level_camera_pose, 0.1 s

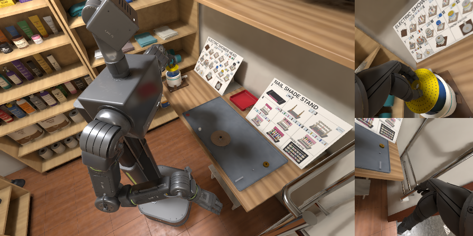R 39 786 205, 0 100 0, 96 0 -27, 81, tips 13 -10 103, 18 89 104, 3 90 105, -11 90 102, -24 88 86. L -124 742 1178, 0 100 -1, -69 -1 -72, 21, tips 13 -22 105, 20 -55 105, 5 -56 105, -9 -35 49, -18 -34 44. Base. Camera 925, -8 75 65, 99 11 0
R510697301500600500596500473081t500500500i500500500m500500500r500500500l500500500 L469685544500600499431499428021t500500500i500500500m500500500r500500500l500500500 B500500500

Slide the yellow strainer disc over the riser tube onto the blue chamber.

L468687545500600500431500427006t500492499i499504499m500503499
